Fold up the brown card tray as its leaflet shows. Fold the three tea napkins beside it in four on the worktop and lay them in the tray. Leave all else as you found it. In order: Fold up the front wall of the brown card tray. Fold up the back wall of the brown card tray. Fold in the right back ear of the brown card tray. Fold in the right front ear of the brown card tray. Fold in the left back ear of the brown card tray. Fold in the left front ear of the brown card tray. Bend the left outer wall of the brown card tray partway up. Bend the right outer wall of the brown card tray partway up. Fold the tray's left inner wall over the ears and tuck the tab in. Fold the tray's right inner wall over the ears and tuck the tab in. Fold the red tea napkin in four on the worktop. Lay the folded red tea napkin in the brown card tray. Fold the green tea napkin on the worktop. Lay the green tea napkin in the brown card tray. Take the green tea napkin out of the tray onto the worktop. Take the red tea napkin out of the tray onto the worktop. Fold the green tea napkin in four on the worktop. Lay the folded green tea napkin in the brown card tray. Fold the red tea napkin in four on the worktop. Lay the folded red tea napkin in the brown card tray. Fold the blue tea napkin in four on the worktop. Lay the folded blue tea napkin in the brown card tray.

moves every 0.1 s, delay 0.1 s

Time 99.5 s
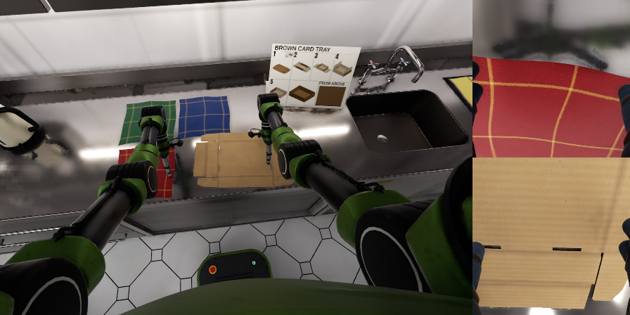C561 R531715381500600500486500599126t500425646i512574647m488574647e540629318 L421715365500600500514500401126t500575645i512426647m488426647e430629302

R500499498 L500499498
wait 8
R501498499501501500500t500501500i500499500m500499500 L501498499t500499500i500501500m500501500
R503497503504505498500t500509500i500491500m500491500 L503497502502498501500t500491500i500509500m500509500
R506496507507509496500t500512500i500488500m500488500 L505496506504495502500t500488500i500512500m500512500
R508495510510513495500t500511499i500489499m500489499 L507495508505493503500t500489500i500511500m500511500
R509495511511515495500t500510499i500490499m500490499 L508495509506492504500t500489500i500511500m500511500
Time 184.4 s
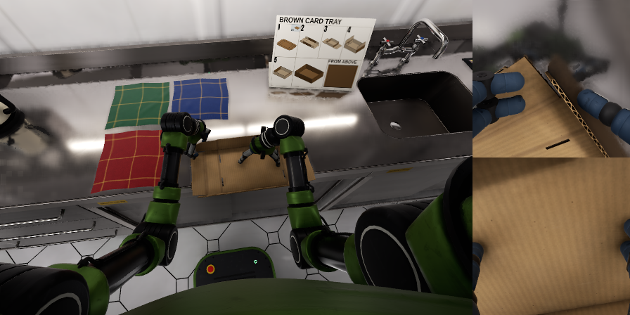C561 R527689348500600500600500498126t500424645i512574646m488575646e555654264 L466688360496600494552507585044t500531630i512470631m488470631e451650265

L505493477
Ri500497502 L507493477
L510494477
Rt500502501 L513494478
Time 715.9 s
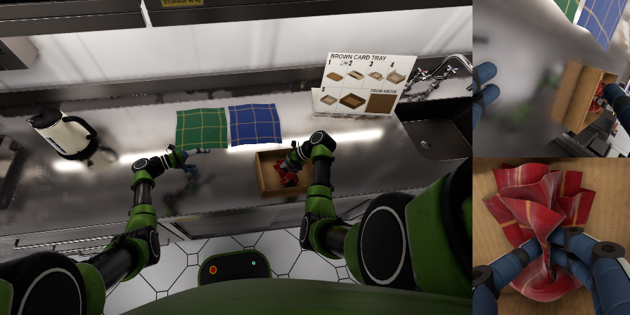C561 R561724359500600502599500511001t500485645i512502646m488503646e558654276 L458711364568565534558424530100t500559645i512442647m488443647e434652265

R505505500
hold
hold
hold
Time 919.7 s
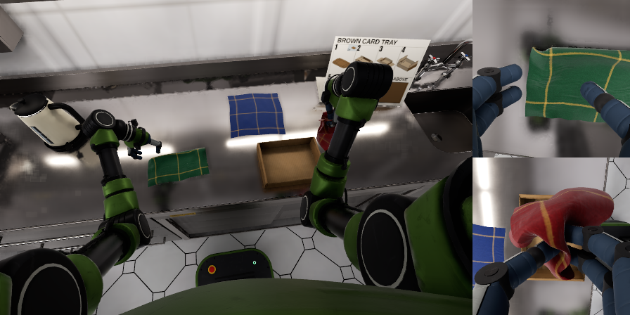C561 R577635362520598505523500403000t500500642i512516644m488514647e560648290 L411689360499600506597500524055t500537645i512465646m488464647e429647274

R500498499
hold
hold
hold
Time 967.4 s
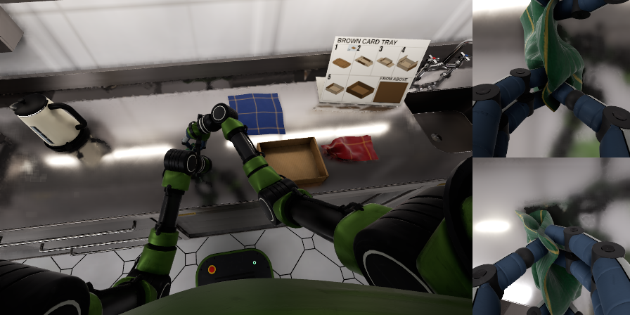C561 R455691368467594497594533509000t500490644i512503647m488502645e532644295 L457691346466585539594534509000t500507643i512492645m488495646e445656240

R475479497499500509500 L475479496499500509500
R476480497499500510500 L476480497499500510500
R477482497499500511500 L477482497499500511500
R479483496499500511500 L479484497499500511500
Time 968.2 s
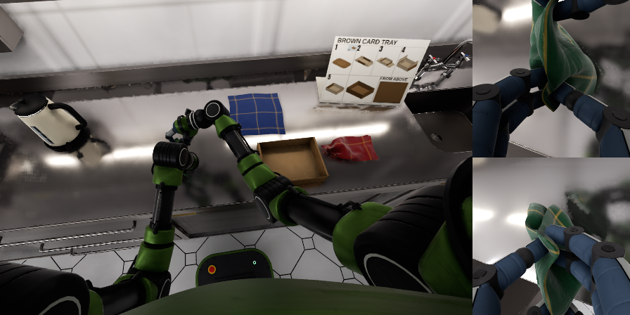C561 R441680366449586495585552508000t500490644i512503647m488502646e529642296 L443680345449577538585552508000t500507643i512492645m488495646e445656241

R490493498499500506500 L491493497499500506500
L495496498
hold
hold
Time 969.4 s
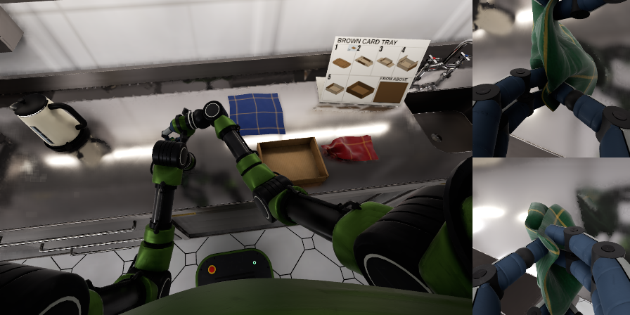C561 R438678366443582495582557508000t500490644i512503647m488502646e528642296 L440678344444574537582557507000t500507643i512492645m488495646e445656242

R484499496 L484499497
R477499495 L477499495
R475499495 L475499494
R475499495500500501500 L475499494501500501500
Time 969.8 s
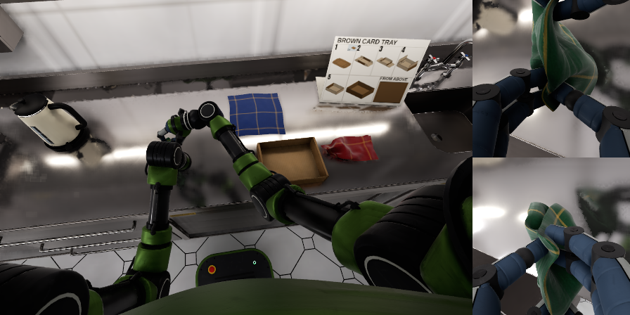C561 R433678365443582495582557508000t500490644i512503647m488502646e526641297 L435678344444574537582557507000t500507643i512492645m488495646e445656241

R476499495 L475499495
R477498495 L477499495
R478499495500500502500 L478499495500499502500
R479499495 L479499495
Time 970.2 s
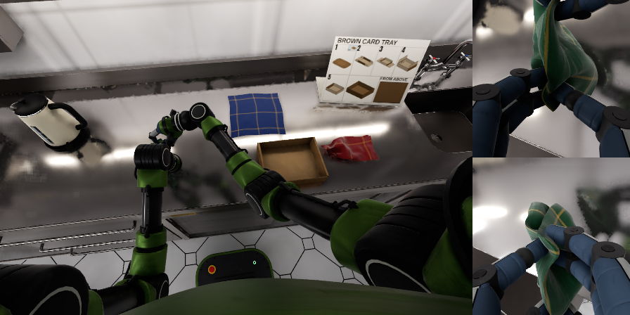C561 R425678364443582494581558508000t500490644i512503647m488502646e523639298 L427678343444574538581558508000t500507643i512492645m488495646e445656239

R481499495500500502500 L481499495500499502500
R484499496500501503500 L483499496500500502500
R487499496 L487500496500500503500
R492499497500501503500 L491500497500500503500
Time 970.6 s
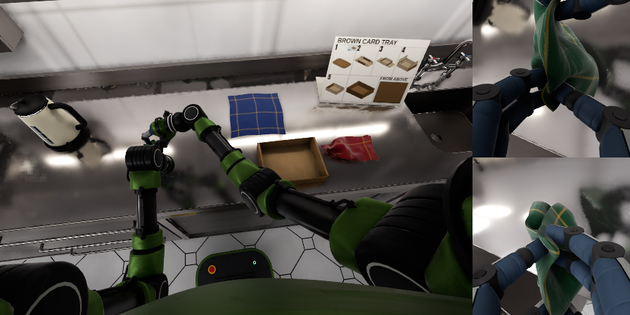C561 R419678363441580494580560508000t500490644i512503647m488502646e519637299 L421678341442573537580559508000t500507643i512492645m488495646e445656238

R496500498500500504500 L496501498500500504500
R502504499500500505500 L502505499500500505500
R508510500500500506500 L508510500499500506500
R514516500499500507500 L514515500499500507500
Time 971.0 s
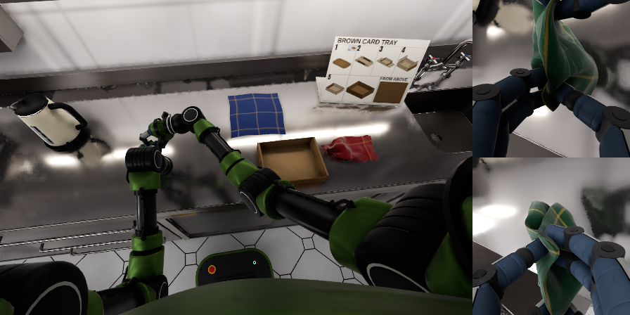C561 R417679363438578495578563507000t500490644i512503647m488502646e519636299 L419679341439570537578563508000t500507643i512492645m488495646e445656237

R518519501499500508500 L518518501499500507500
R520519501499500508500 L520519501500500508500
R522519501499500508500 L521518501500500508500
R523516501499500509500 L523517501500501509500
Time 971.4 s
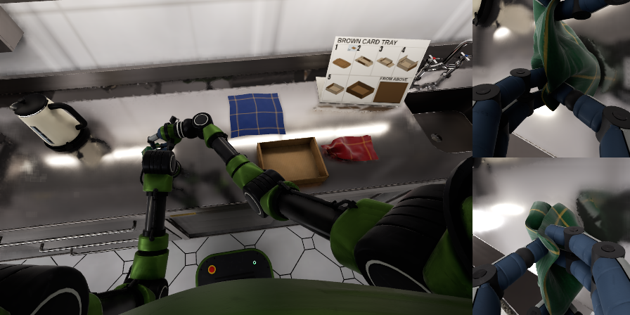C561 R422684363432573494572569507000t500490644i512503647m488502646e522638298 L424685342434566536572569507000t500507643i512492645m488495646e445656236

R524515501499500509500 L524515501499501509500
R525513502499500509500 L525513502499500509500
R525512502499500509500 L525512502499500508500
R525511502500500508500 L525511502499500507500
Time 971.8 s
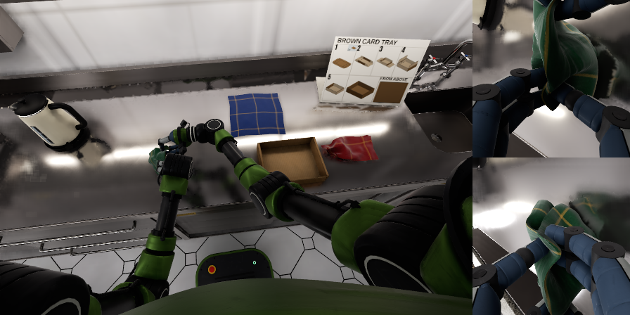C561 R429689364425566493566575506000t500490644i512503647m488502646e526640298 L431689342428559536565575507000t500507643i512492645m488495646e445656237

R524510501500500508500 L524511501500500507500
R523510501500500506500 L523510501500500506500
R521509501500500505500 L521510501500500505500
R520509501499500505500 L520509501499501504500
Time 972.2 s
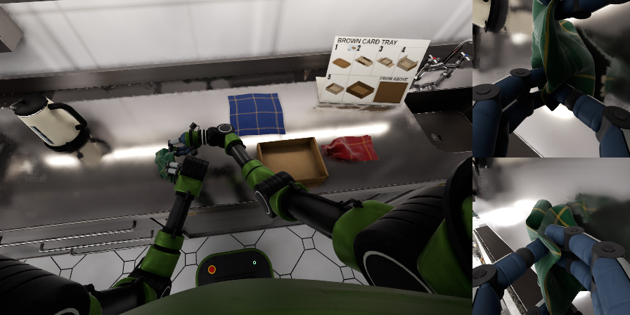C561 R436693365420560493559580506000t500490644i512503647m488502646e529641299 L438693343424554535559580506000t500507643i512492645m488495646e445656239

R518508501499500504500 L518508501499500504500
R517508500499500504500 L518507500500500504500
R516507500500500503500 L516507500500500503500
R515506500500500503500 L516506500500500503500
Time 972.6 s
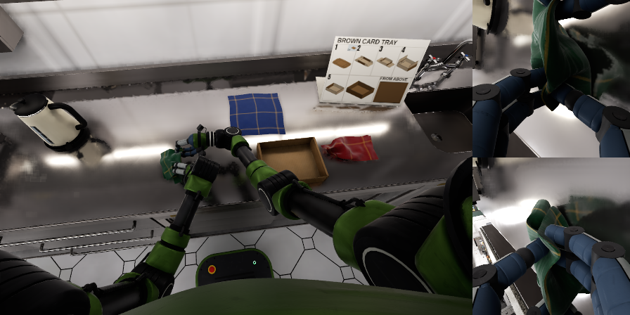C561 R442695365417556493556583505000t500490644i512503647m488502646e531641300 L444695344421551535556583506000t500507643i512492645m488495646e446656242

R515506500 L515506500
R515505500500500502500 L514505500500500502500
R513504500500500502500 L513505500500500502500
R509503500 L509504500
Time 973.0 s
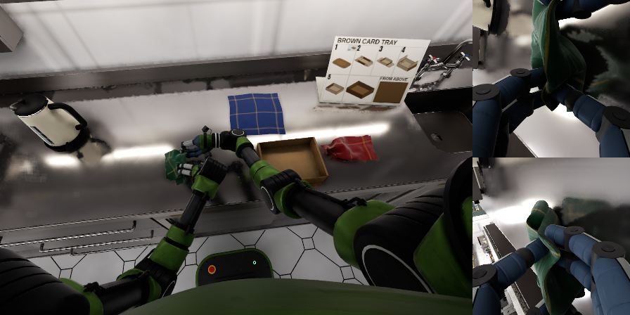C561 R446697365416554493554584505000t500490644i512503647m488502646e533641301 L448697344420549535554584506000t500507643i512492645m488495646e447656244

hold
R502500499
L501499499
hold
hold
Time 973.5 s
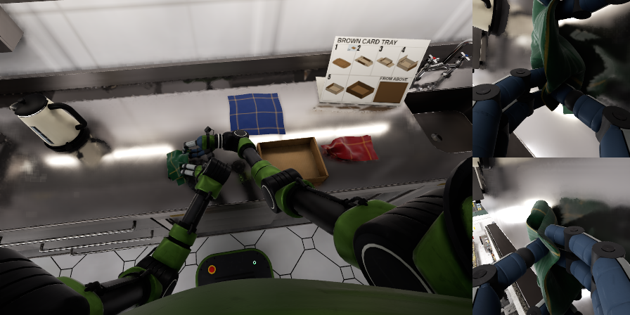C561 R448698366415553493553585505000t500490644i512503647m488502646e534641301 L450698344419548535553585506000t500507643i512492645m488495646e448656245

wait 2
R501499499 L501500499
R502500500500499500500 L502501498499499500500
R503500500 L504502497499498500500
R503501501 L505502497498497500500
R504501500500499500500 L506503496498497500500
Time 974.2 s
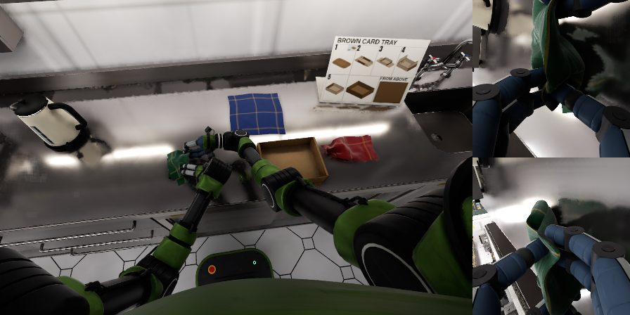C561 R449699366416553492553585505000t500490644i512503647m488502646e534640302 L451699344419548534553585506000t500507643i512492645m488495646e449655246

R504501500500498500500 L506503496498496500500
R505501500 L506503496498496500500
R504500501500498500500 L506503496498496500500
R504501501 L506503496498496500500
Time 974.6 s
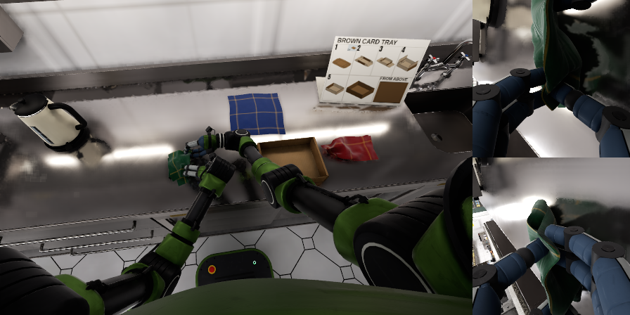C561 R450699366416553490553585506000t500490644i512503647m488502646e533639304 L452700343418549529553585506000t500506643i512491646m488495646e450655248

R504500501 L506503496498496500500
R504501501500499500500 L505503496
L505502496499498500500
R502499501
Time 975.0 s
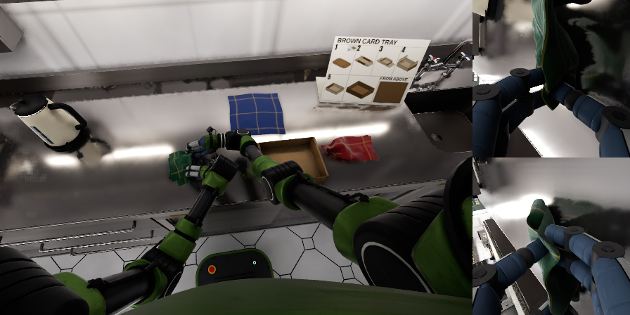C561 R451700366416553489552585507000t500490643i512503647m488502646e533637306 L454701342417549525552585506000t500506643i512491646m488495646e451655250

L502501497499499500500
hold
hold
hold
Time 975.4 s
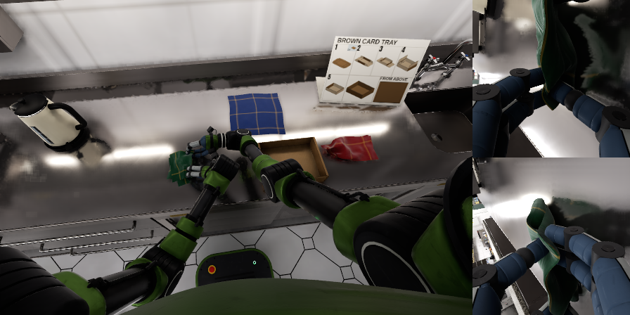C561 R451700366416553489552585507000t500491643i512503647m488503646e533637307 L454701342416549524552585506000t500506643i512491646m488495646e452655251

Lt500481489i500516492m500519490
L500500496t500487493i500512494m500514493
Lt500491496i500509496m500511495
L500500495t500493497i500507497m500509496
Lt500495498i500504498m500508497
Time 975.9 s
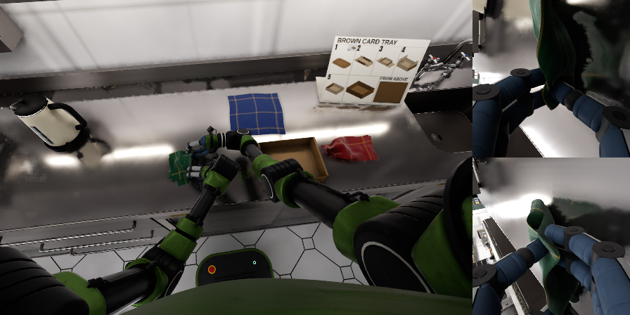C561 R451700366416553489552585507000t500491643i512503647m488502646e533636307 L454701342416550524552585506000t500506643i512492646m488495646e451655251

L500499496t500496499i500503499m500506497
Lt500497500i500502499m500506498
L500499496t500498500m500505498
hold
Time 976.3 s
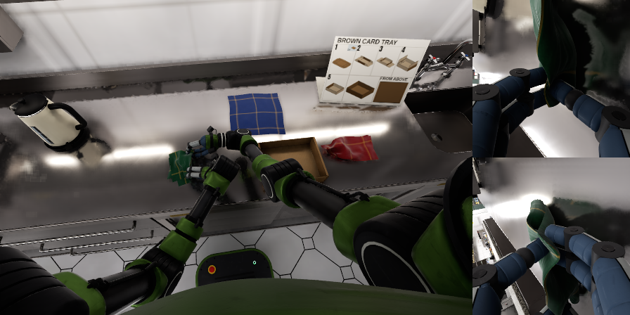C561 R451700367416553489552585507000t500491643i512503647m488502646e533636307 L454701341416550524552585506000t500507644i512490646m488494647e451655250

hold
L500500498i500503499
Lt500498499
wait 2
L500499500t500495498i500504498m500506497
L500499501t500487493i500511495m500513494
L499499503t500478487i500519491m500521489
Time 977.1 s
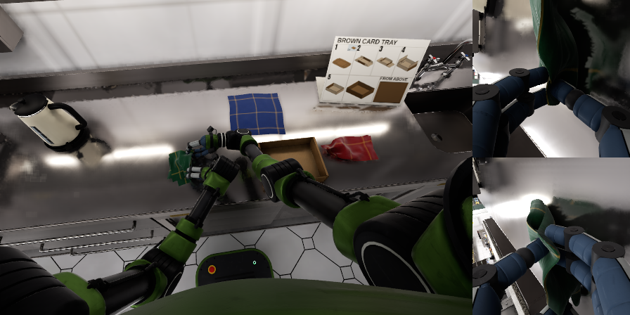C561 R451700367416553489552585507000t500491643i512503647m488502646e533636307 L454701341416550524552585506000t500508644i512490646m488495647e451655250

L499500503t500475484i500521489m500523487
Lm500523487
L500500501
hold
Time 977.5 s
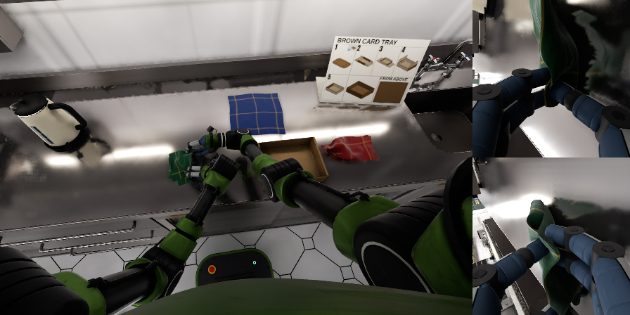C561 R451700367416553489552585507000t500491643i512503647m488502646e533636307 L454701342416550524552585506000t500506643i512493645m488495646e452655251

L500499500
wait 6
Rt500522487i500480488m500484490
Rt500503497i500501497m500503498
Rt500481502i500524500m500523501 L499500499
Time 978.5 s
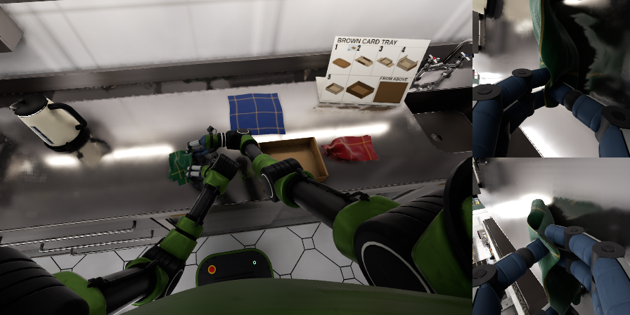C561 R451700367416553489552585507000t500491643i512503647m488503645e533636307 L454701342416550524552585506000t500506643i512493645m488495646e452655251

Rt500472503i500530500m500529502
R500498498500500499500t500473502i500529500m500529501
Rt500486501i500516500m500517500
R500498498t500496500m500507500
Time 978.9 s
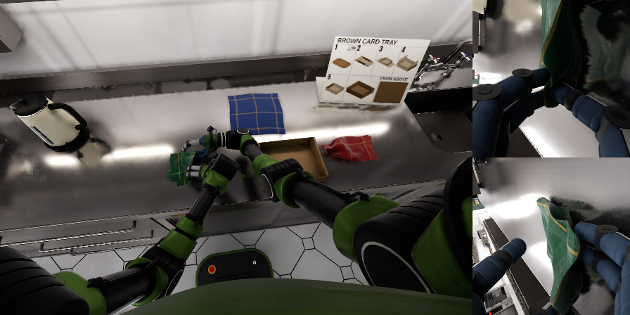C561 R451700367416553489553585507051t500464645i512533647m488532647e533636307 L454701342416550524552585506000t500506643i512494645m488495646e452655251

R501497499500500499500i500502500m500502500
R501497499500500498500
R501497499
R500496499501500498500
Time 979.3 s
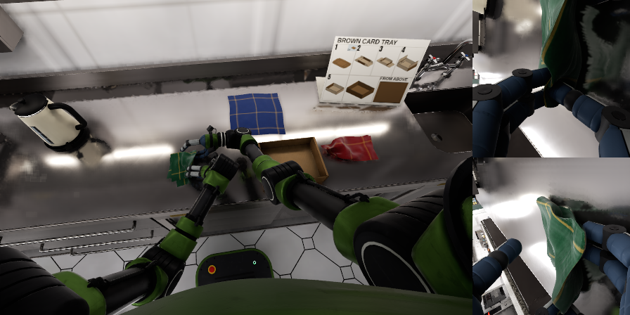C561 R451699367417554489554584507056t500463646i512536647m488536647e533637306 L454701342416550524552585506000t500506643i512494645m488495646e452655251

R501496498501500497500 L500498499501500499500
R503494500501500496500 L500497499501500498500
R507492501501500495500 L499496499501499497500
R512489503501501493500 L498495499501499496500
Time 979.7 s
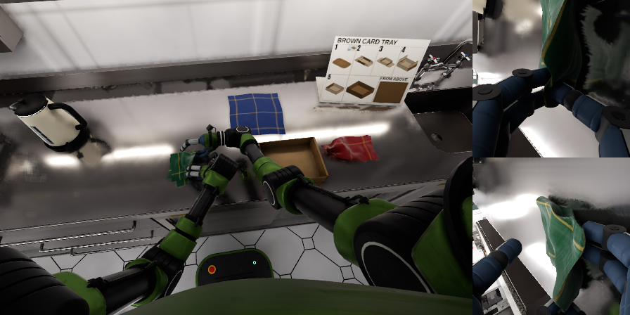C561 R452698367419557489557582507056t500463646i512536647m488536647e534639303 L454701342417550524553584507000t500506643i512494645m488495646e451655251

R517486504501501491500 L497494500501500494500
R521484505501501489500 L496492500501500493500
R525482506502501488500 L496490501502501491500
R527482507502501487500 L495487501502501489500
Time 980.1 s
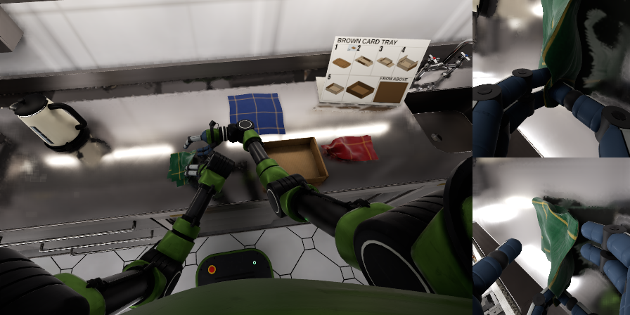C561 R457695368424565490564576508056t500463646i512536647m488536647e537643298 L453699343420555524558581508000t500506643i512494645m488495646e450655250

R530482508502501486500 L494484502503501487500
R534482509502500483500 L492479504504501484500
R538480510502500481500 L491476505505502482500
R543479511502500479500 L491473506505502480500
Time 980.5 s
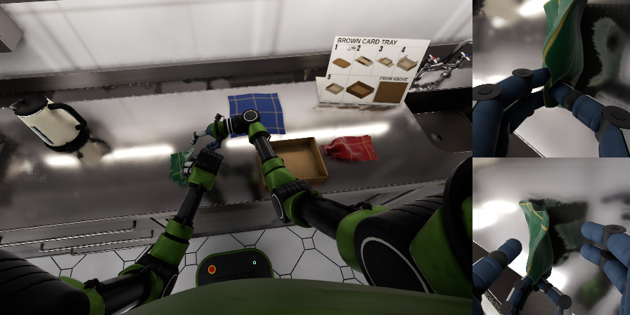C561 R467690371436576493576565509056t500463646i512536647m488536647e541645295 L451695344429565527570571509000t500505643i512494645m488495646e448655247

R546479512502500478500 L491471507506502479500t500477486
R549480512503500477500 L492468509506502479500
R548481512503500477500 L492467510507502479500
R545483511503500478500 L493466511506502480500
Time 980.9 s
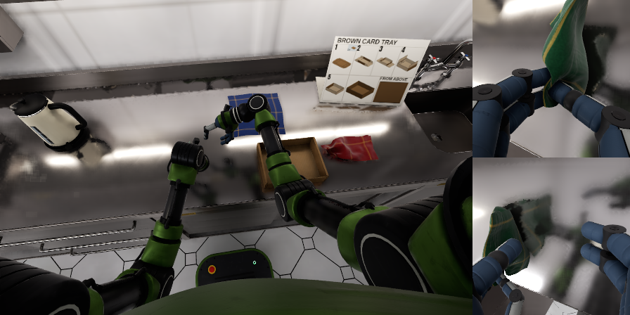C561 R481684375455589495588545510056t500463646i512536647m488536647e543645296 L449686347446578533584553511000t500505643i512493645m488495646e446656245

R541485509502500480500 L494465512507502482500
R534489507502500482500 L496463515507502483500
R527492505501500485500 L497462518507502483500
R521496503501500488500 L498460522507501484500
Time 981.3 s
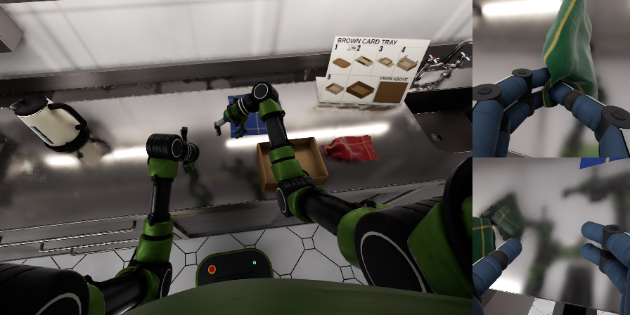C561 R494680378475597497596526511056t500463646i512536647m488536647e544644298 L448676351464584539593534512000t500505642i512493645m488495646e445656246

R517497502501500490500 L498460524506501485500
R514498501501500491500 L499460526506501486500
R513499501501500492500 L499462527506501488500
R511499501501500493500 L499465527506501490500
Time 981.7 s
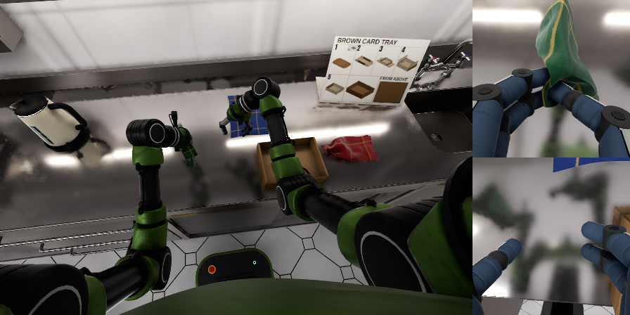C561 R499679379484599498598516511056t500463646i512536647m488536647e544643299 L448665358477586545597520513000t500505642i512493645m488495646e444654254

R510499500501500493500 L500468526505501492500
R509499500501500494500 L500472526505500493500
R508499500501500494500 L500474526505500494500
R507499500 L501477526505500495500
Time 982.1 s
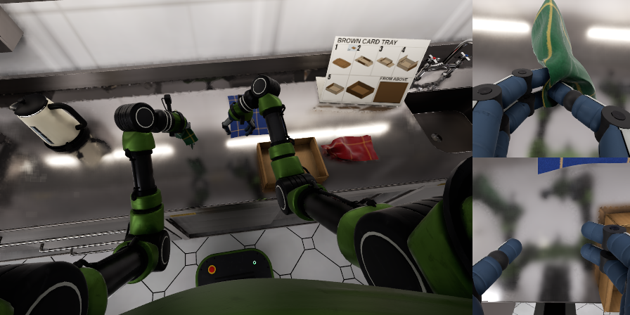C561 R503679380493600499599507511056t500463646i512536647m488536647e543643300 L448654367486585550599508513000t500505642i512493645m488495646e443652264

R506499500500500496500 L501479526504501496500
R506499500500500497500 L501481526504501497500
R505499500500500497500 L501482526503501497500
R504499499500500497500 L501483525503501497500
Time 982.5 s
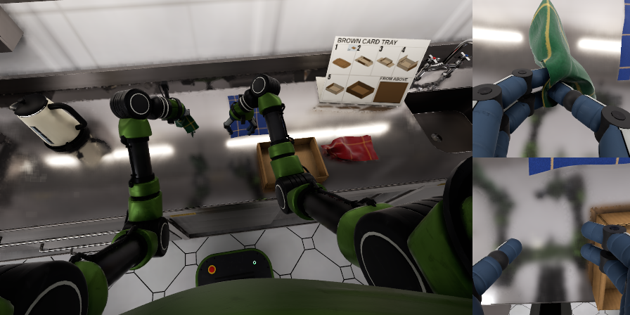C561 R505679380497600499599503511056t500463646i512536647m488536647e543643300 L448647376491584554599503512000t500505642i512493645m488495646e442649272

R503499499 L501484525503501498500
R502499499501500498500 L502485524503501498500
R502499499 L502487524503500499500
L502488524503500499500
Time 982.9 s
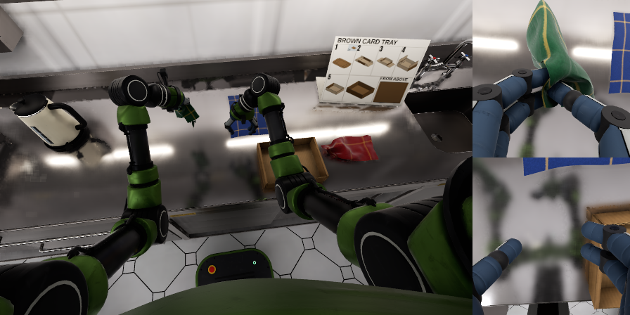C561 R506679380499600499599501511056t500463646i512536647m488536647e543643300 L449643384493582556599500512000t500505642i512493645m488495646e441646279

R501500499500500499500 L502489523
R501500499 L501491517
L501495509
hold
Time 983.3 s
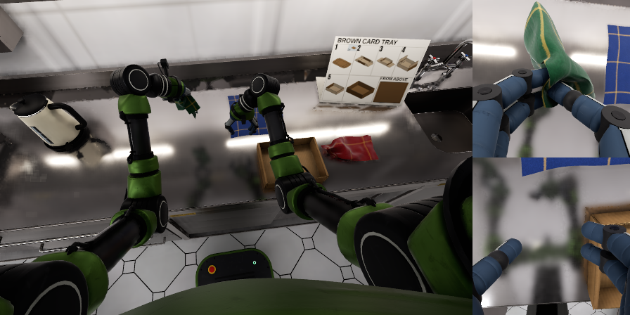C561 R506679380500600500599500511056t500463646i512536647m488536647e543643300 L449640391494581558599500512000t500505642i512493645m488495646e441643285

hold
hold
hold
hold
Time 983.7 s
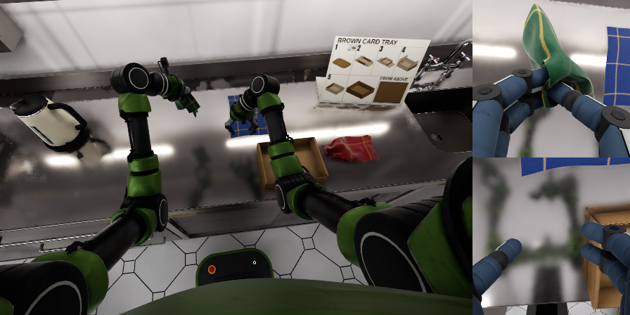C561 R507679380500600500599500511056t500463646i512536647m488536647e543643300 L449639392494581558599500512000t500505642i512493645m488495646e441643285

hold
hold
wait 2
L500500498
L501503493499500500500
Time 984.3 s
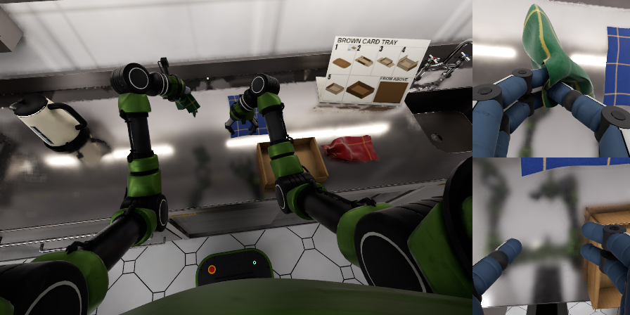C561 R507679380500600500599500511056t500463646i512536647m488536647e543643300 L449640392494581558599500512000t500505642i512493645m488495646e441643285

L501507487498500500500
L501512481496500499500
L502514478495500499500
L502517475494500499500
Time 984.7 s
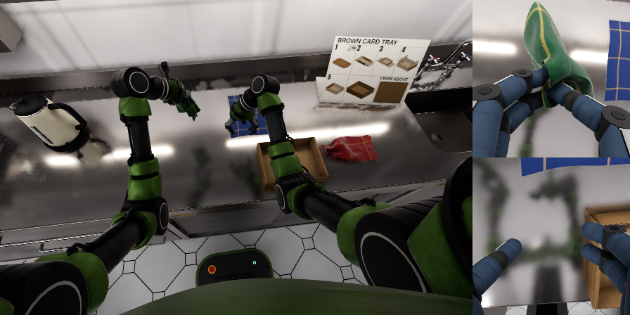C561 R507679380500600500599500511056t500463646i512536647m488536647e543643300 L449642388494583556599500512000t500505642i512493645m488495646e441644283

L502519473493500499500
L502521470492500499500
L502524468491500499500
L502526466490499499500
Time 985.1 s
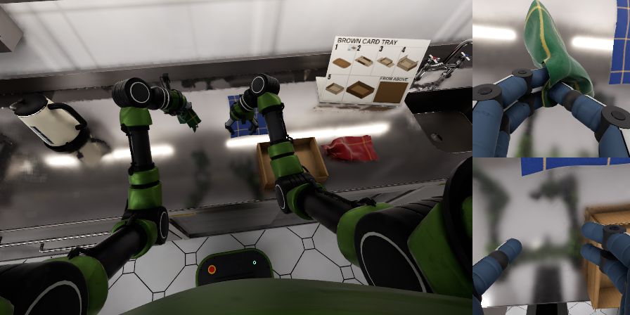C561 R507679380500600500599500511056t500463646i512536647m488536647e543643300 L450648380495587550599499512000t500505642i512493645m488495646e441647278

L502528465490499499500
L501529464489499499500
L501529464489500499500
L501529465488500498500
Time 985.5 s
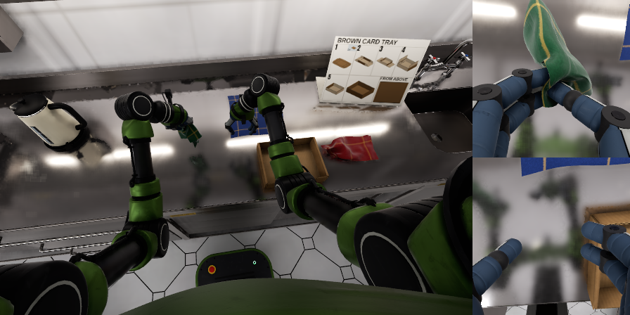C561 R507679380500600500599500511056t500463646i512536647m488536647e543643300 L450657369495591540599500513000t500505642i512493645m488495646e442650271

L501528466488499498500
L501527469488499498500
L500525471488499499500
L500523474489499499500
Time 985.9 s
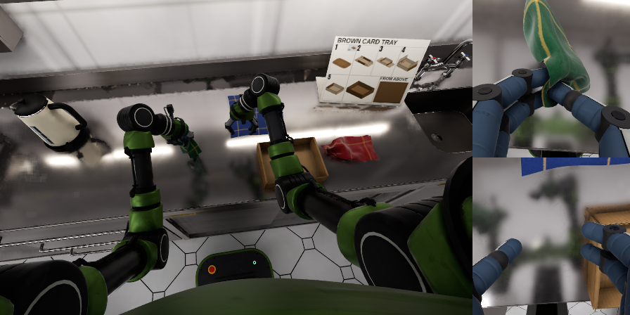C561 R507679380500600500599500511056t500463646i512536647m488536647e543643300 L451666359497596528599499513000t500505642i512493645m488495646e442652265

L500521477490499499500
L500519480491499499500
L500516482492500499500
L500511487
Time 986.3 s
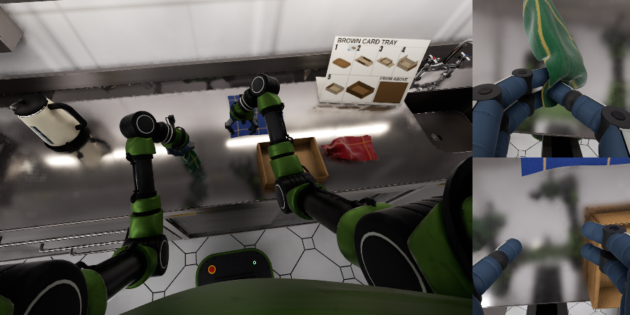C561 R507679380500600500599500511056t500463646i512536647m488536647e543643300 L450673352498598518599500514000t500505642i512493645m488495646e442653261

L500506492497500499500
L500502496
hold
hold
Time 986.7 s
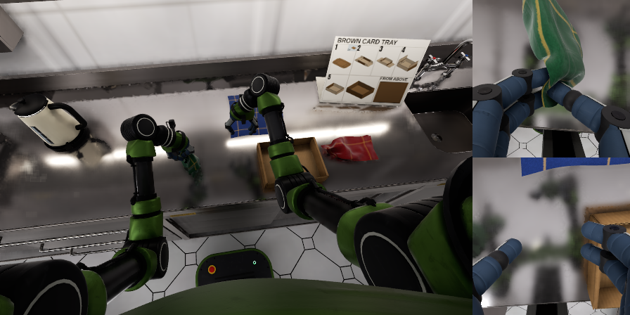C561 R507679380500600500599500511056t500463646i512536647m488536647e543643300 L450675349498599514599500514000t500505642i512493645m488495646e442653259

hold
hold
hold
L501499499500500501500
L502498499501500504500
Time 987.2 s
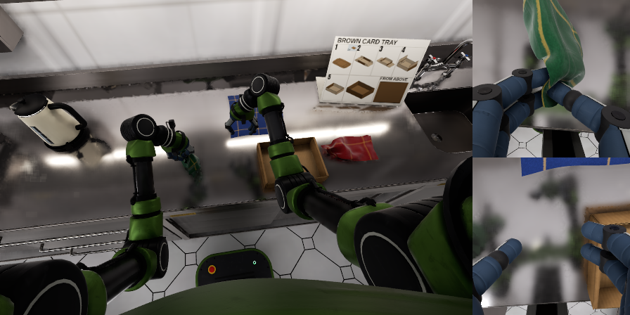C561 R507679380500600500599500511056t500463646i512536647m488536647e543643300 L450676349499599514599499514000t500505642i512493645m488495646e442653259

L503498499501500508500
L504497499501500511500
L505497499501500512500
L505496499501500513500
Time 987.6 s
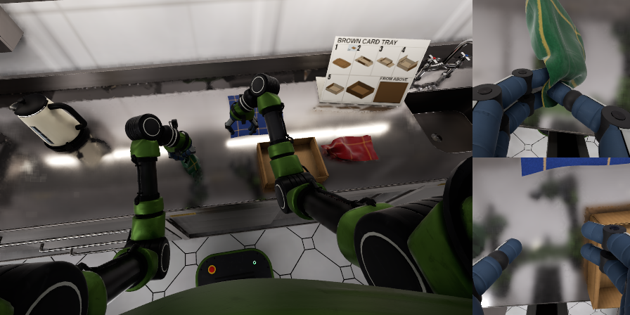C561 R507679380500600500599500511056t500463646i512536647m488536647e543643300 L451675349491598515599507514000t500505642i512493645m488495646e443653259

L505497499502500514500
L504497499502501515500
L504498499502501515500
L503498499501501514500
